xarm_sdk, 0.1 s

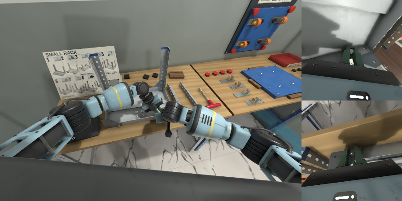R 493 -36 19, 41 11 -91, -30 95 -2, 18. L 523 -26 23, -17 -58 -80, 24 -81 54, 12. Base. Head 5 49. Camera 142 6 576, 66 5 -75, 8 -100 0
right.set_servo_cartesian([492.8, -36.4, 19.0, -178.8, 25.0, -162.2])
right.set_gripper_position(137)
left.set_servo_cartesian([522.6, -26.3, 22.5, 146.1, 15.8, 6.1])
left.set_gripper_position(91)
base.move(0.0, 0.0, 0.0)
head.move(4.6, 48.7)

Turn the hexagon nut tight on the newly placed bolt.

right.set_servo_cartesian([493.7, -34.6, 20.8, -153.1, 22.9, -151.6])
left.set_servo_cartesian([519.4, -28.4, 21.8, 145.9, 16.2, 5.5])
left.set_gripper_position(19)
base.move(-0.1, 0.1, 0.0)
head.move(4.7, 48.7)
